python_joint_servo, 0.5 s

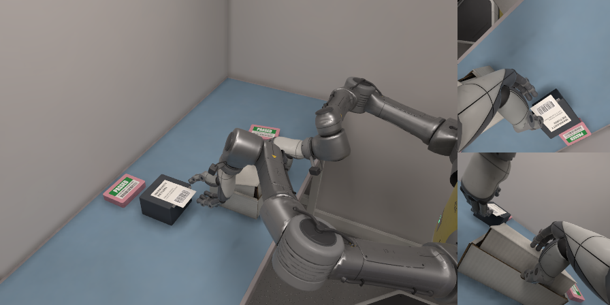R joints 88 39 -59 112 -144 98 -99, 638 1 110, 42 -1 -91, 91 -2 42, 53, tips 13 18 134, 25 87 135, 7 88 136, -11 87 131. L joints 101 58 -89 101 85 -70 -114, 770 200 123, 88 -1 -47, 47 0 88, 45, tips 14 -20 134, 24 -81 135, 6 -82 135, -11 -82 131. Torso joints 495. Base. Camera 333 878 884, 35 -71 -61, -89 -45 0
right.servo_j([1.527, 0.685, -1.032, 1.957, -2.511, 1.704, -1.725])
right.gripper.move(0.053)
right.move_thumb(0.013, 0.018, 0.134)
right.move_index(0.025, 0.087, 0.135)
right.move_middle(0.007, 0.088, 0.136)
right.move_ring(-0.011, 0.087, 0.131)
left.servo_j([1.759, 1.014, -1.545, 1.767, 1.481, -1.222, -1.988])
left.gripper.move(0.045)
left.move_thumb(0.014, -0.020, 0.134)
left.move_index(0.024, -0.081, 0.135)
left.move_middle(0.006, -0.082, 0.135)
left.move_ring(-0.011, -0.082, 0.131)
torso.move(0.495)
base.move(0.000, 0.000, 0.000)

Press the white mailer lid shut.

right.servo_j([1.525, 0.683, -1.005, 1.911, -2.424, 1.695, -1.768])
right.gripper.move(0.061)
right.move_thumb(0.012, 0.013, 0.134)
right.move_index(0.025, 0.090, 0.135)
right.move_middle(0.007, 0.090, 0.135)
right.move_ring(-0.011, 0.090, 0.131)
left.servo_j([1.739, 1.008, -1.558, 1.768, 1.459, -1.200, -1.976])
left.gripper.move(0.027)
left.move_thumb(0.015, -0.030, 0.134)
left.move_index(0.024, -0.070, 0.135)
left.move_middle(0.006, -0.073, 0.135)
left.move_ring(-0.011, -0.071, 0.131)
